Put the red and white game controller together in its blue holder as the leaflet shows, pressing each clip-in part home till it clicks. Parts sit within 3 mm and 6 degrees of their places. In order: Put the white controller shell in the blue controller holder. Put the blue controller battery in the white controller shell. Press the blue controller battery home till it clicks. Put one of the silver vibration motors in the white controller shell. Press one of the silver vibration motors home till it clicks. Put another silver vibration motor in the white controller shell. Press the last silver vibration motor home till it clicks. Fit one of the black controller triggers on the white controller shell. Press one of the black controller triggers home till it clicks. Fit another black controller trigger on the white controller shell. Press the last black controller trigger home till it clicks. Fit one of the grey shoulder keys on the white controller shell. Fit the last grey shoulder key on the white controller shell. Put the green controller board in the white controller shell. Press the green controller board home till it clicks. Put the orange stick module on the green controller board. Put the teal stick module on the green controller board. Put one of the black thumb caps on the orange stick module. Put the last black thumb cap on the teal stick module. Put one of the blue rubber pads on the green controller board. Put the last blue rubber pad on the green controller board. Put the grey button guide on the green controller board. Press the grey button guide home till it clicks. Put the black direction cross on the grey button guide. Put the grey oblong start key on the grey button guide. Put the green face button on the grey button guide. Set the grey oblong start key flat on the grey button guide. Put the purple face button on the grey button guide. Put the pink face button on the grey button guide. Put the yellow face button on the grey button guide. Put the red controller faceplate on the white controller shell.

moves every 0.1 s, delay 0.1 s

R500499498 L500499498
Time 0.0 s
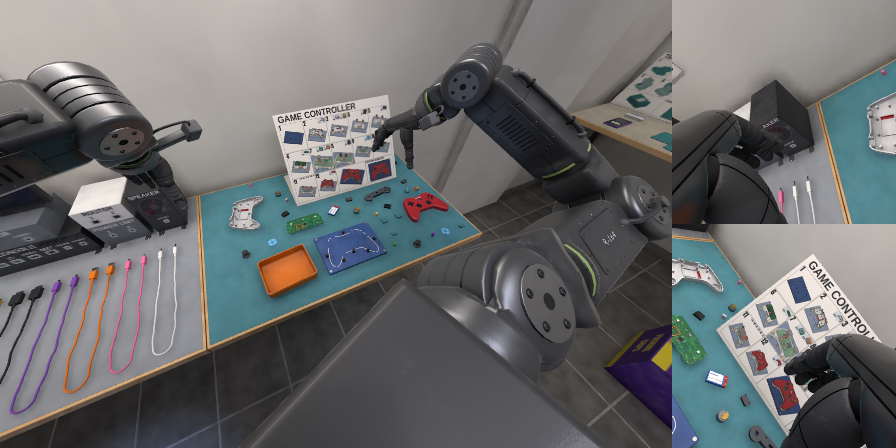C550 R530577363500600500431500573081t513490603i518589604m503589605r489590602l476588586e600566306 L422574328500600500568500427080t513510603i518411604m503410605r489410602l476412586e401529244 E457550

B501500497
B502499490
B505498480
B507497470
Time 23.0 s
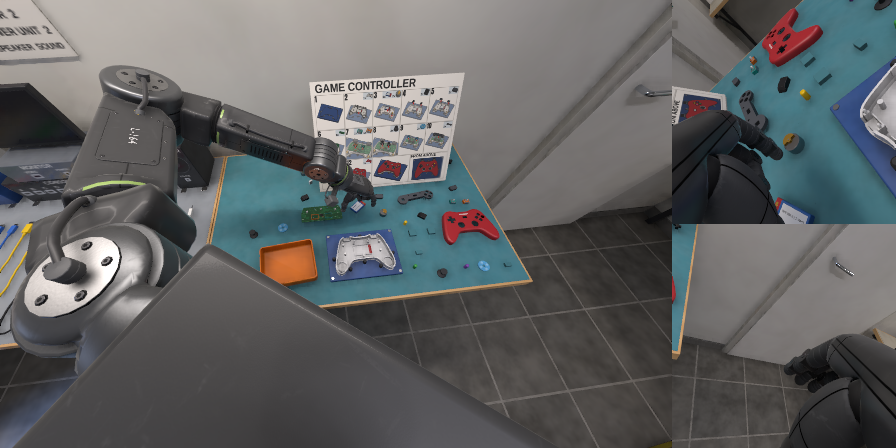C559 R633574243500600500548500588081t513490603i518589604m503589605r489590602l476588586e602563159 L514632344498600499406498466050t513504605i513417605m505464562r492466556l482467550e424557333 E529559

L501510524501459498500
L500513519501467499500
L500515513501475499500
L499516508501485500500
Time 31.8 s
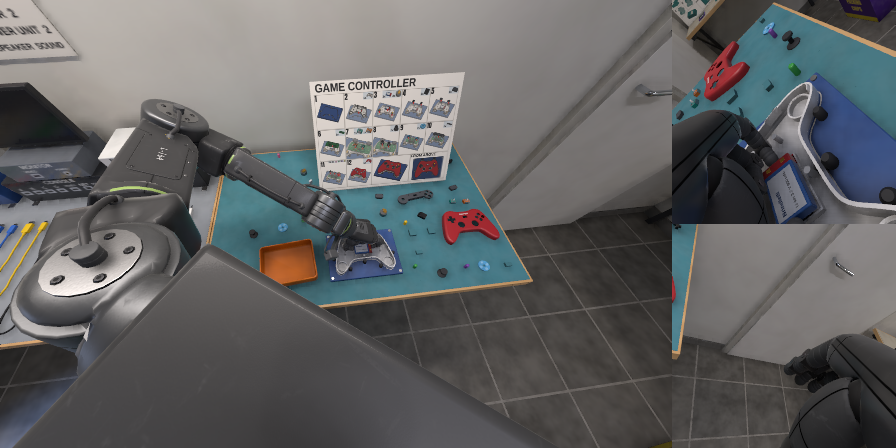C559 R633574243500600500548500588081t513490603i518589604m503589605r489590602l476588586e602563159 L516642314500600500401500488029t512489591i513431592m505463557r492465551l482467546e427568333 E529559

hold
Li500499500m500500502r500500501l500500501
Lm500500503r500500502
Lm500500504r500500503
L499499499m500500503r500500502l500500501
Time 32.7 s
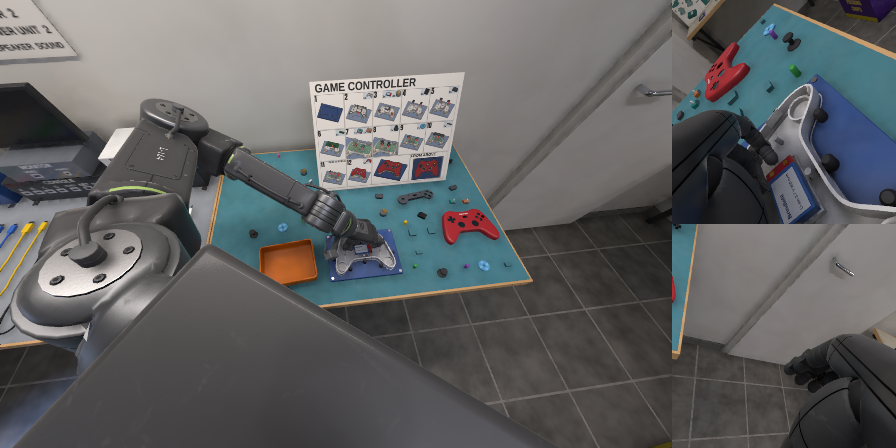C559 R633574243500600500548500588081t513490603i518589604m503589605r489590602l476588586e602563159 L516641314500600500401500488031t512491592i513430592m505464562r492466554l482467548e427567333 E529559

L511495501l500500501
L516497501
L516499501l501501502
L512500501
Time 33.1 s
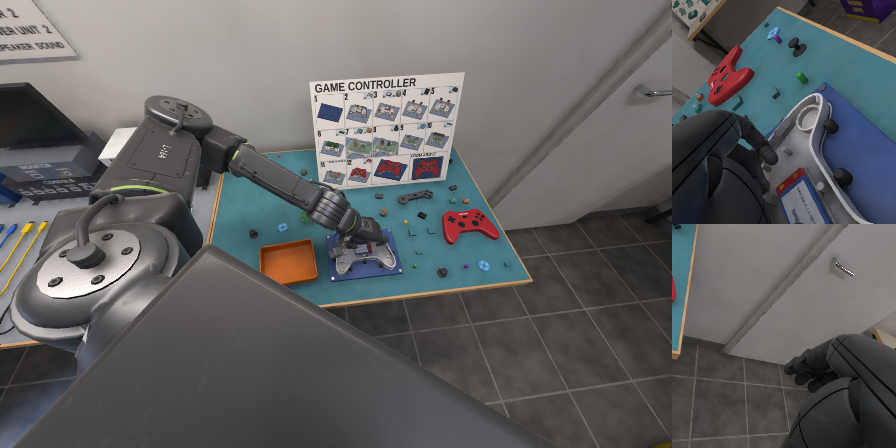C559 R633574243500600500548500588081t513490603i518589604m503589605r489590602l476588586e602563159 L520640314500600500401500488031t512491592i513430592m505464562r492466555l482467549e432567334 E529559

L507503500
L502505500
L500506499
L499506500
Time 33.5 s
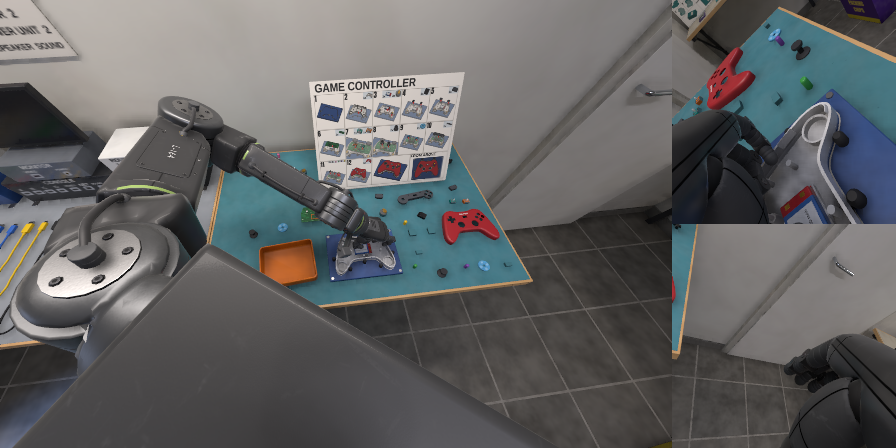C559 R633574243500600500548500588081t513490603i518589604m503589605r489590602l476588586e602563159 L522641315500600500401500488031t512491591i513430592m505464562r492467555l482468550e433568335 E529559

L499506500t501501500
hold
hold
Lt502501501
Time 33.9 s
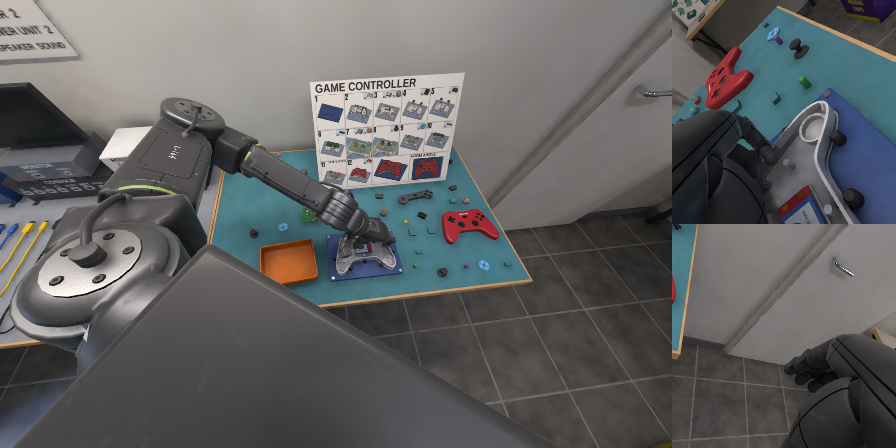C559 R634574243500600500548500588081t513490603i518589604m503589605r489590602l476588586e602563160 L523641315499600501401499488032t511491591i513430592m505464562r492467555l482468550e434568335 E529559

L499505500499500499500
Lt503501501
hold
hold
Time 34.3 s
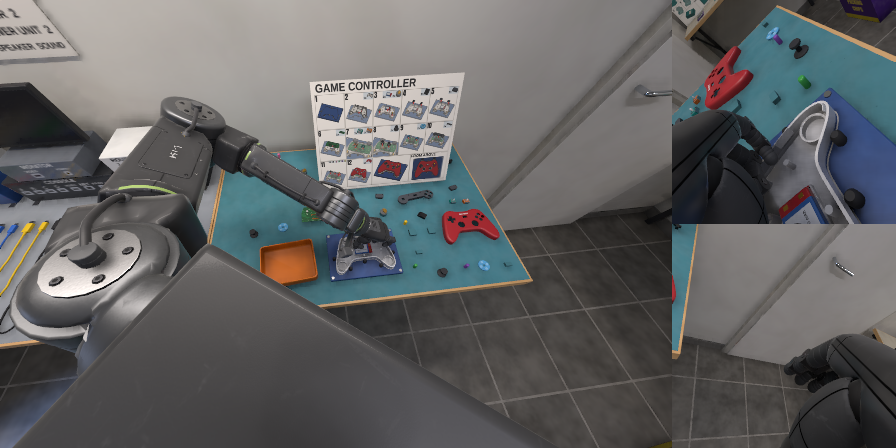C559 R634574243500600500548500588081t513490603i518589604m503589605r489590602l476588586e602563160 L523641315499600500401499488032t512491591i513430592m505464562r492467555l482468550e434568335 E529559

L499502500
L498498500
L495491503500497499500t503501501
L490484507500493499500
L480482516500485499500t500500499
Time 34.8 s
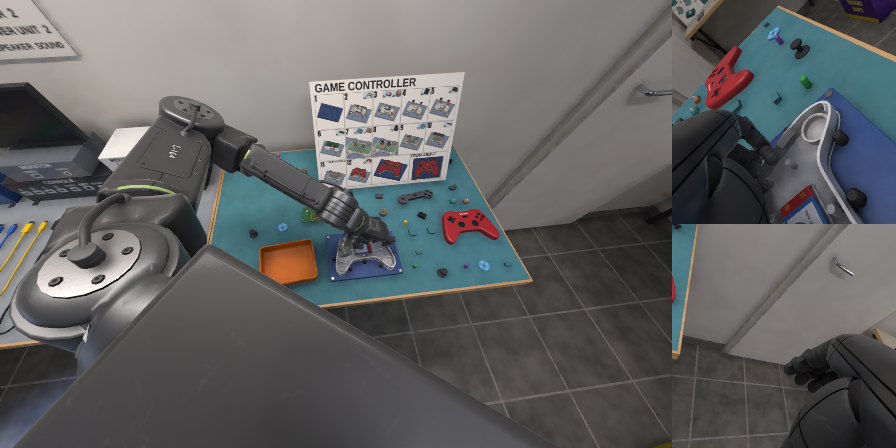C559 R633574243500600500548500588081t513490603i518589604m503589605r489590602l476588586e602563159 L522640315500600500401500486032t514492592i513430592m505464562r492467555l482468550e432567334 E529559

L469485525500478499500t499499499e466493488
L461491534500471500500t498499500e460493485
L456495538500468500500
L454498540500466500500t499500500
